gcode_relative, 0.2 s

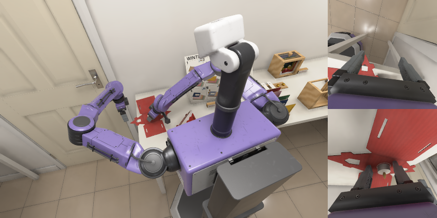R 479 154 19, 44 26 -86, -50 86 0, 56. L 554 310 44, 1 1 -100, 100 -8 1, 94. Base. Camera -210 245 829, 65 -16 -74, -35 -93 -11

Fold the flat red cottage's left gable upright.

T1 G91 G1 X0.0 Y0.0 Z0.0 A0.0 B0.0 C0.0 S56.4
T2 G91 G1 X-0.1 Y0.6 Z-14.6 A0.3 B-0.1 C-0.1 S94.0
